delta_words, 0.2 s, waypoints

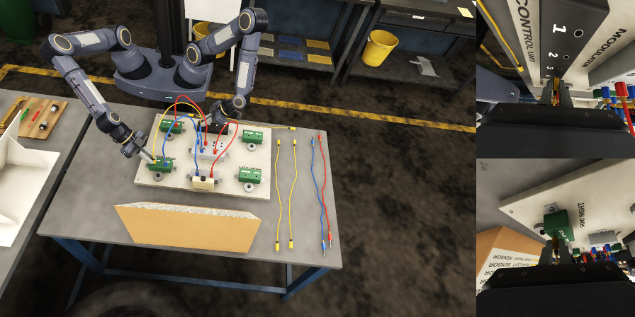R -254 1041 692, 67 70 -25, 35 0 94, 12. L -53 1051 925, -72 70 -3, 4 -1 -100, 12. Base. Camera 1108, 9 82 57, 99 -10 0

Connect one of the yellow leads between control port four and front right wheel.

R left 1 down 6 near 1 tipleft 1 close 12 L down 5 tipright 1 close 12 B500500500
